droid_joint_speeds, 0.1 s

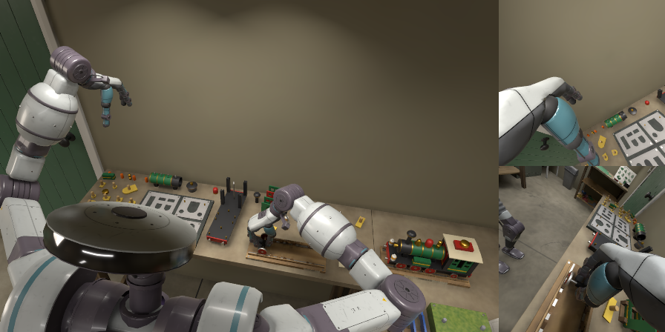R joints 83 54 -62 113 89 -76 -37, 604 -176 42, -2 -18 -98, 1 98 -18, 9, tips 22 44 152, 34 73 154, 9 74 154. L joints 104 52 -30 99 64 -109 27, 728 394 475, 0 0 -100, -100 0 0, 119, tips 22 14 152, 33 -129 154, 9 -130 154. Torso joints 442. Base. Camera -212 -284 1115, 75 15 -64, 21 -98 1

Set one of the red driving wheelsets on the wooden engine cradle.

[0.00, 0.00, 0.00, 0.00, 0.00, 0.00, 0.00, 0.92, 0.000, -0.031, 0.000, 0.002, 0.021, 0.000, 0.000, 0.020, 0.000, 0.00, 0.00, 0.00, 0.00, 0.00, 0.00, 0.00, 0.00, 0.000, 0.000, 0.000, 0.000, 0.000, 0.000, 0.000, 0.000, 0.000, 0.000, 0.000, 0.000, 0.00]
